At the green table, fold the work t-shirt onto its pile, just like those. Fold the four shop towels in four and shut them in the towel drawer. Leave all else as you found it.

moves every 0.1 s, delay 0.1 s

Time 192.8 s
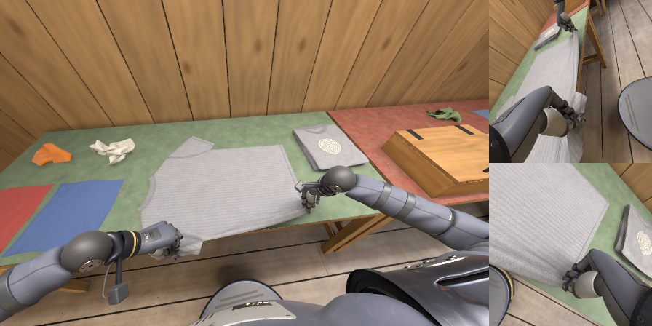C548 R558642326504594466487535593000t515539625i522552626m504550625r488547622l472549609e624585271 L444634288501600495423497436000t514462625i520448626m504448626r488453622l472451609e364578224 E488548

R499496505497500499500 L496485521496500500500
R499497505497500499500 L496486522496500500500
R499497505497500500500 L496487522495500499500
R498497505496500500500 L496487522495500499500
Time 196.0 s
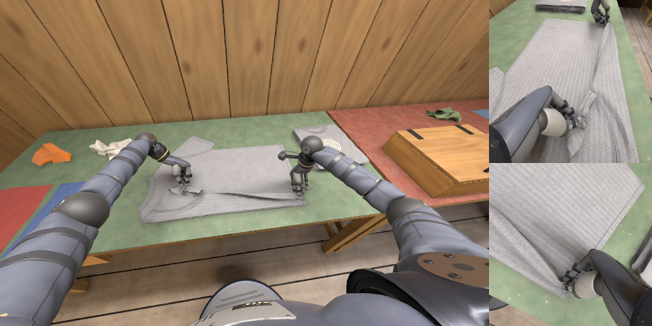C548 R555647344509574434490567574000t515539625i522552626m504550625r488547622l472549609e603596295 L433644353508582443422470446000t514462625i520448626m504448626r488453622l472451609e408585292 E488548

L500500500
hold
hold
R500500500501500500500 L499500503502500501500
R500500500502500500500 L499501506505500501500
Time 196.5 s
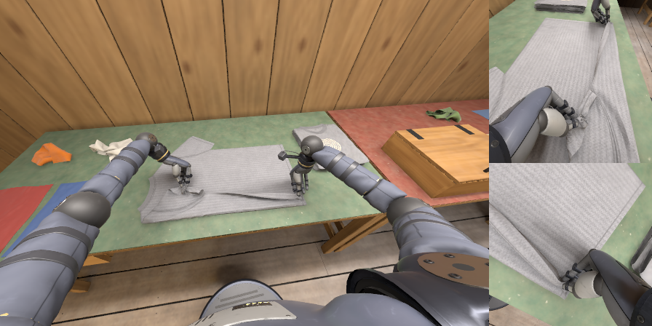C548 R555647344509575434490566574000t515539625i522552626m504550625r488547622l472549609e603596295 L433644354508583444422470445000t514462625i520448626m504448626r488453622l472451609e408585293 E488548

R500499500502500500500 L499501507506500501500
R500499500502500500500 L499502507506500501500
hold
hold
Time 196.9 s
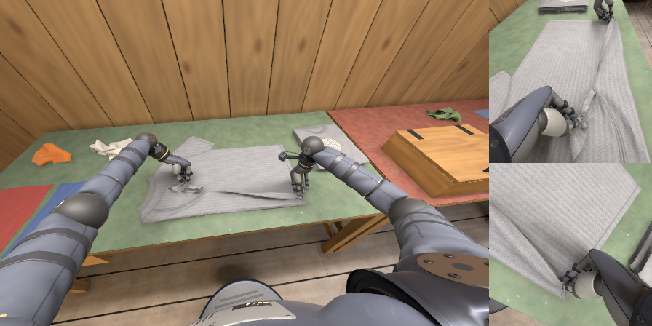C548 R555647345509576436490564576000t515539625i522552626m504550625r488547622l472549609e604596295 L433645357506587450422473443000t514462625i520448626m504448626r488453622l472451609e407585292 E488548

hold
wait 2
R500500501503500500500t504535483i497481492m501493497r500501500l500501500 L499499500501500500500t505465483i499520491m501509495r500499500l500499500
R500499501505500501500t502518492i498495497m500503499r499507500l498508501 L499499501503500500500t503482492i500507497m500499498r499493500l498492501
R500498501506500501500t500495498i499510499m500514500r499518500l499516501 L500498501503500500500t501504498i501490499m500489499r499482500l499485501
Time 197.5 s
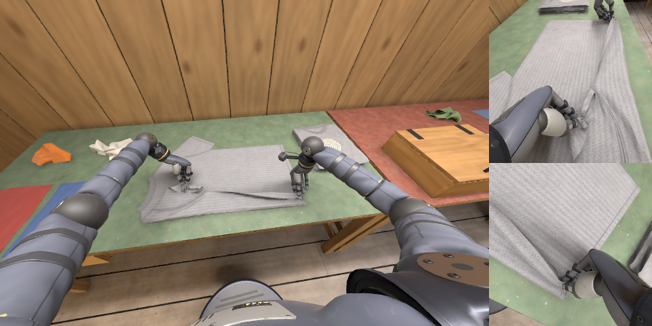C548 R555647345509577437490563577000t515539625i522552626m504550625r488547622l472549609e604596294 L433645357506587451422474443000t514462625i520448626m504448626r488453622l472451609e407585291 E488548

R500498501506500501500t500485499i499518500m500519501r499520500l500518500 L500498500503500500500t500514500i500484500m499484500r499480500l500483500
R499498501506500501500t501482500i500517499m501517501r501515500 L500499500503500501500t501520501i500483500m500484501r501485500
R499499501506500501500i500513499m500509501r501508500 L500499500503500501500t500514501i500489499m500492500r501492500l501494499
R500499501506500501500t500495500i500504499m500502500l501504499 L500498501503500500500t500505500i500497499l501495499
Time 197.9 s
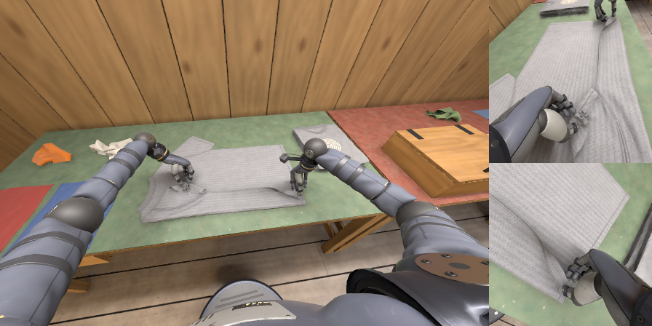C548 R555646346507583444489556582024t515528624i521566626m504568625r487567622l471567610e607595292 L433645357506589455422476442024t515472624i521433626m504433626r487433622l471434610e404586290 E488548

R501498501505500501500t501500500i500499500 L500498501503500500500t500499500
R500498501506500501500t500501500i500499500 L500499500503500500500t500499500
R499499501506500501500l500501500 L500499500503500501500
R499499501506500501500 L500499501503500501500
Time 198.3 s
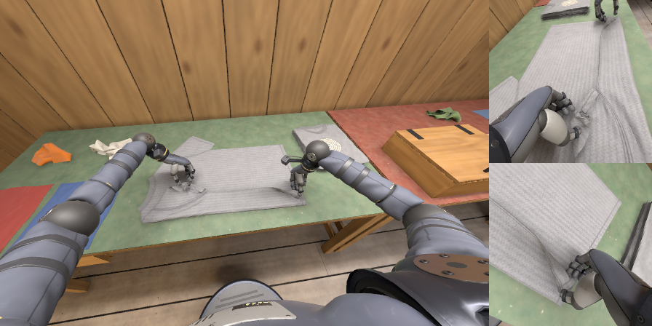C548 R555646347506587452488549586031t515524624i521570625m504570626r487570622l472571609e609594290 L433644358506591459422478441030t515476624i521430625m504431625r487430622l472429609e402587288 E488548

R500499501505500500500 L500499501503500500500
R500499500503500500500 L500499500502500500500
hold
hold
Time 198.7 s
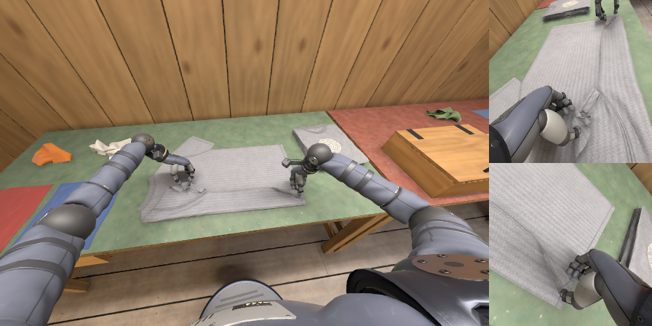C548 R554646347506591458488542590031t515524624i521570625m504570626r487570622l472572609e611594288 L433644358505593463423480440030t515476624i521430625m504431625r487430622l472429609e401588286 E488548

hold
R500500500501500500500 L499498500504500500500
R500500500502500500500 L499495498508500501500
R500500500503500501500 L499493496511500501500
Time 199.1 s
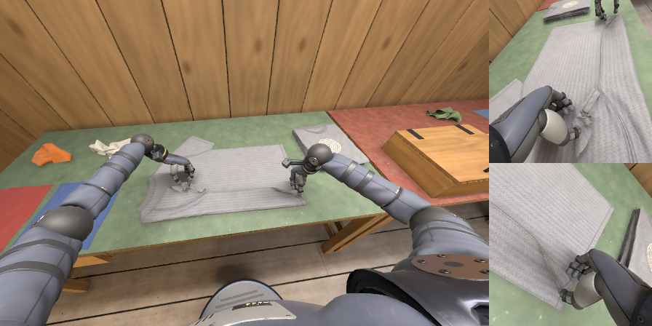C548 R554646347506591459488542590031t515524624i521570625m504570626r487570622l472572609e611594287 L433643358505594466423482439030t515476624i521430625m504431625r487430622l472429609e400588285 E488548

R500500500504500501500 L500492494514500501500
R501500501505500501500 L500492492515500502500e476504474
R501500502507500501500 L500493490515500502500
R500501503509500501500 L500494486514500502500
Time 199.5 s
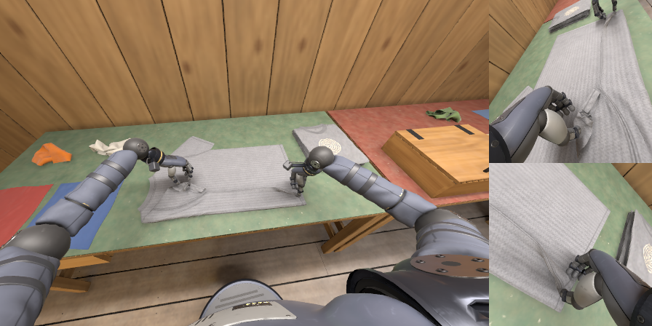C548 R555646348504593465487535593031t515524624i521570625m504570626r487570622l472572609e613593286 L433640356502599486423492437030t515476624i521430625m504431625r487430622l472429609e391591276 E488548

R500502504511500501500 L501496481512500502500
R501501506512500502500 L502499477507500501500
R501501508511500502500 L502503476
R500502510510500501500 L502506477
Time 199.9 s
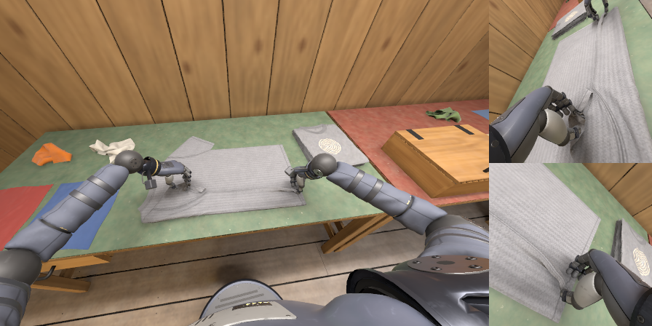C548 R555647351502598480487520597031t515524624i521570625m504570626r487570622l472572609e616592282 L433639349500600500423500436030t515476624i521430625m504431625r487430622l472429609e383592264 E488548

R499503511510500501500 L502510479
R498503512510500502500 L501516485
R498502514510500501500 L501519491
R498502516507500501500e494509499 L500517500
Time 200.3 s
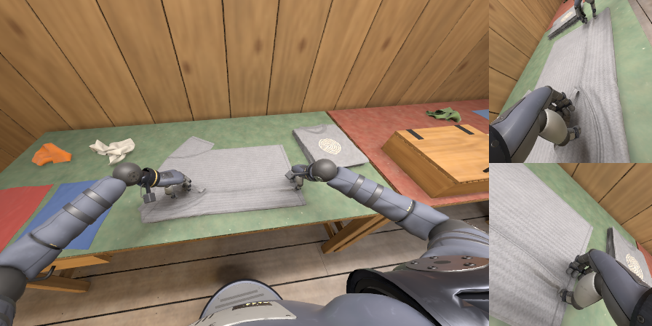C548 R554648356501600494486506599031t515524624i521570625m504570626r487570622l472572609e616593279 L434644341500600500423500436030t515476624i521430625m504431625r487430622l472429609e379594257 E488548

R498501517504500501500 L500512507
R498501514 L499506516
R498500510 L498501522
R499500507 L497499524
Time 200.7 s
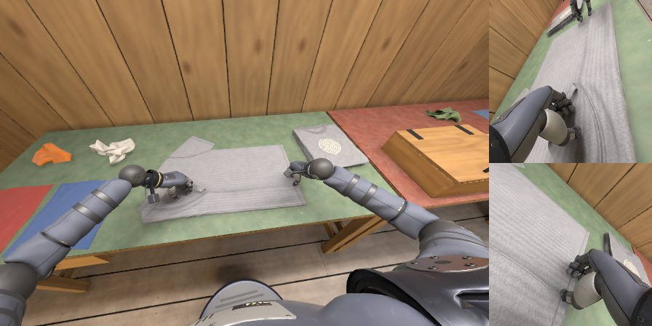C548 R553649363500600500486500599031t515524624i521570625m504570626r487570622l472572609e614596280 L433649345500600500423500436030t515476624i521430625m504431625r487430622l472429609e382596258 E488548

R500500507 L497500524
R499500507 L498500524
R498500508 L498499525
R498500508 L497500525
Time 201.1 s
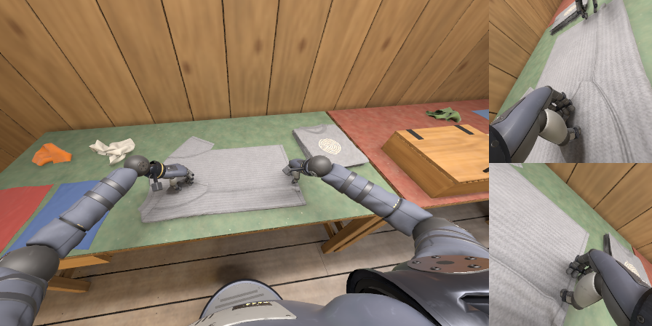C548 R553648366500600500486500599031t515524624i521570625m504570626r487570622l472572609e611597283 L432649357500600499423500436030t515476624i521430625m504431625r487430622l472429609e388596269 E488548

R499500508 L497500524
R499500508 L498499524
R499499509 L498498524
R499497511 L497497524
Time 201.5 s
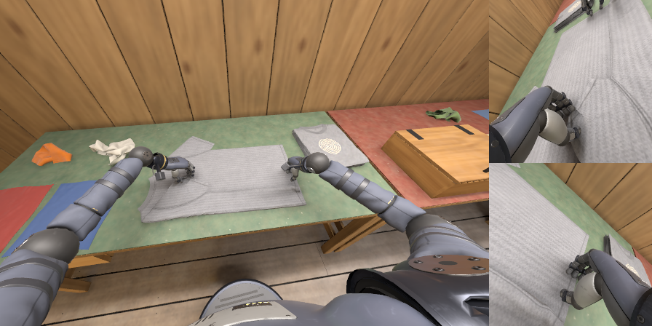C548 R552648370500600500486500599031t515524624i521570625m504570626r487570622l472572609e610598285 L431648367500600499423500436030t515476624i521430625m504431625r487430622l472429609e395594278 E488548

R498494513 L497494522
R498487512 L498487517
R499480510 L498481512
R500476508 L498477507
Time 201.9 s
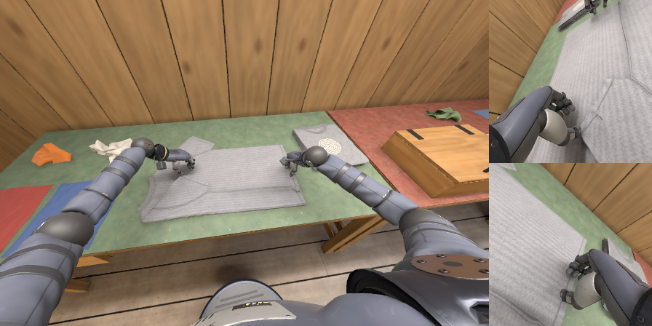C548 R552645374500600500486500599031t515524624i521570625m504570626r487570622l472572609e608598288 L430645374500600499423500436030t515476624i521430625m504431625r487430622l472429609e399591283 E488548

R499476507 L499476504
R499479505e498497507 L500478503
R499481505 L500482502e495491502
R499486503 L500486501e495492501
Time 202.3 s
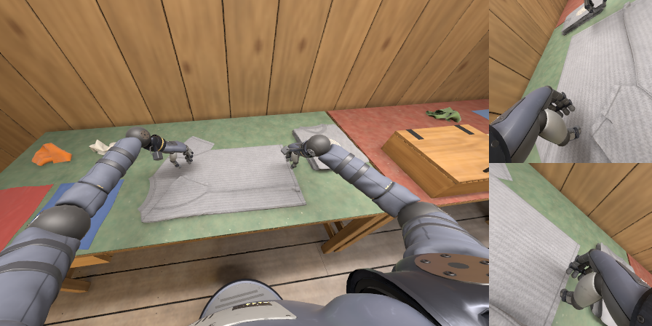C548 R551635377500600500486500599031t515524624i521570625m504570626r487570622l472572609e607595292 L430635376500600500423500436030t515476624i521430625m504431625r487430622l472429609e399587285 E488548

R500490502 L499490500
R500495501 L500495500
L500498500
hold
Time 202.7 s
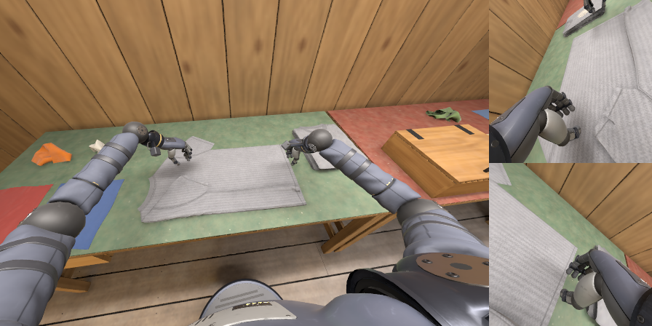C548 R551631378500600500486500599031t515524624i521570625m504570626r487570622l472572609e607594293 L430631377500600500423500436030t515476624i521430625m504431625r487430622l472429609e397585286 E488548

hold
B501500499
B509500494
B523500483
B539499471
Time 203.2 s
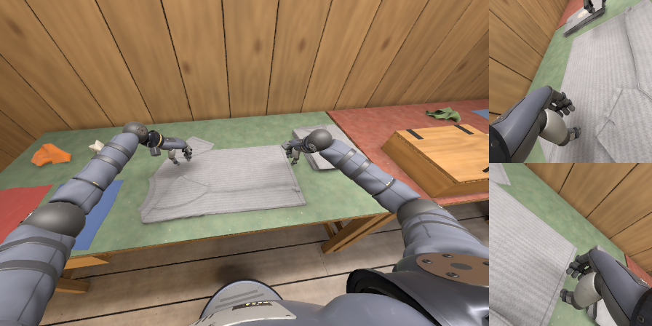C547 R551631379500600500486500599031t515524624i521570625m504570626r487570622l472572609e607594294 L430631377500600500423500436030t515476624i521430625m504431625r487430622l472429609e397585287 E488548

R501504505 L501504505 B550498463
L502503505 B555498460
B552498463
B544499469
